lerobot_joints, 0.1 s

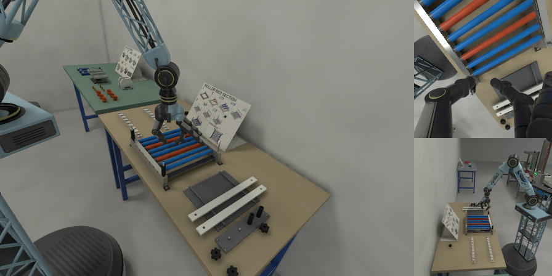R joints 28 30 -18 123 19 26 -5, 463 -373 1040, 3 -4 -100, 58 -81 5, 32, tips 0 -29 176, 30 125 157, 0 26 178, -30 124 157. Torso joints 650. Base. Camera -107 -816 1519, 76 37 -53, 49 -87 10
{"j1.pos": 27.7, "j2.pos": 30.4, "j3.pos": -17.5, "j4.pos": 123.0, "j5.pos": 19.1, "j6.pos": 26.1, "j7.pos": -5.5, "grip.pos": 21, "thumb_x.pos": 0.0, "thumb_y.pos": -29.0, "thumb_z.pos": 175.5, "index_x.pos": 30.3, "index_y.pos": 124.9, "index_z.pos": 156.7, "middle_x.pos": 0.0, "middle_y.pos": 26.3, "middle_z.pos": 177.8, "ring_x.pos": -30.3, "ring_y.pos": 124.2, "ring_z.pos": 156.9, "t1.pos": 650.0, "forward.pos": 0.0, "left.pos": 0.0, "turn_left.pos": 0.0}

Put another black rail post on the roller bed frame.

{"j1.pos": 33.1, "j2.pos": 33.5, "j3.pos": -17.7, "j4.pos": 117.6, "j5.pos": 19.8, "j6.pos": 28.1, "j7.pos": -10.4, "grip.pos": 21, "thumb_x.pos": 0.0, "thumb_y.pos": -29.2, "thumb_z.pos": 175.5, "index_x.pos": 30.3, "index_y.pos": 125.7, "index_z.pos": 156.6, "middle_x.pos": 0.0, "middle_y.pos": 25.7, "middle_z.pos": 177.8, "ring_x.pos": -30.3, "ring_y.pos": 123.8, "ring_z.pos": 157.5, "t1.pos": 650.0, "forward.pos": 0.0, "left.pos": 0.0, "turn_left.pos": 0.0}
